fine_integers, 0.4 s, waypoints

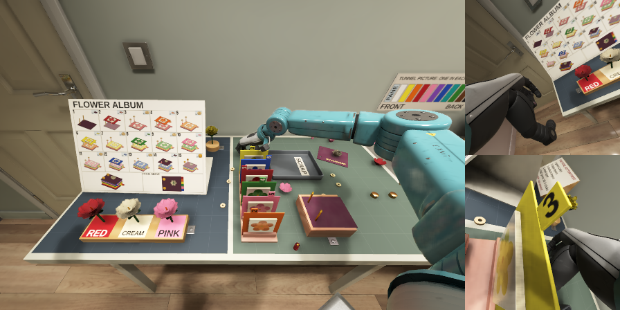R 610 -336 8, -5 -3 -100, 92 38 -5, 16, tips 17 25 106, 17 68 107, 6 44 74. L 506 321 202, 0 0 -100, -97 23 0, 38, tips 15 -11 114, 15 -83 115, 6 -43 74. Base. Head -28 40. Camera 192 -40 458, 68 -36 -64, -47 -88 0
60997,-33569,774,-17371,-25866,771,1648,1722,2454,10640,1744,6840,10742,611,4363,7407,50582,32051,20231,-19541,24593,-6,3783,1503,-1054,11387,1494,-8323,11523,610,-4349,7414,0,0,0,-4891,6985

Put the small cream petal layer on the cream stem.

60996,-33576,774,-17372,-25870,770,1077,1759,2835,10639,1744,6340,10742,611,4437,7419,50581,32042,20230,-19541,24593,-6,3757,1495,-1046,11386,1457,-8322,11562,613,-4352,7338,-3,-16,0,-4889,6985
